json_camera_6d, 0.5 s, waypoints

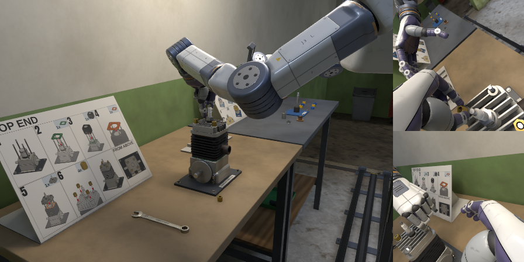R 102 -131 1166, -15 78 -61, -98 -5 18, 96, tips 15 -20 119, 21 114 120, 4 115 121, -13 115 118, -28 112 97. L 31 -59 1055, 0 95 30, -59 24 -77, 1, tips 16 -36 125, 16 -59 126, 6 -45 69, -10 -41 62, -22 -41 57. Base. Camera 469, 0 -96 -29
{"right": {"position": [0.102, -0.131, 1.166], "rotation": [-0.107, -0.622, -0.776, -0.983, -0.053, 0.178], "gripper": 0.096, "thumb": [0.015, -0.020, 0.119], "index": [0.021, 0.114, 0.120], "middle": [0.004, 0.115, 0.121], "ring": [-0.013, 0.115, 0.118], "little": [-0.028, 0.112, 0.097]}, "left": {"position": [0.031, -0.059, 1.055], "rotation": [0.811, 0.176, -0.559, -0.585, 0.241, -0.774], "gripper": 0.001, "thumb": [0.016, -0.036, 0.125], "index": [0.016, -0.059, 0.126], "middle": [0.006, -0.045, 0.069], "ring": [-0.010, -0.041, 0.062], "little": [-0.022, -0.041, 0.057]}, "base": [0.000, 0.000, 0.000]}

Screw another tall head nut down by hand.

{"right": {"position": [0.102, -0.131, 1.166], "rotation": [-0.107, -0.622, -0.776, -0.983, -0.053, 0.178], "gripper": 0.096, "thumb": [0.016, -0.021, 0.119], "index": [0.021, 0.114, 0.119], "middle": [0.004, 0.115, 0.121], "ring": [-0.013, 0.115, 0.117], "little": [-0.028, 0.112, 0.097]}, "left": {"position": [0.031, -0.058, 1.056], "rotation": [0.811, 0.175, -0.559, -0.586, 0.240, -0.774], "gripper": 0.000, "thumb": [0.013, -0.050, 0.121], "index": [0.021, -0.046, 0.122], "middle": [0.006, -0.045, 0.068], "ring": [-0.010, -0.041, 0.063], "little": [-0.021, -0.041, 0.057]}, "base": [0.000, 0.000, 0.000]}
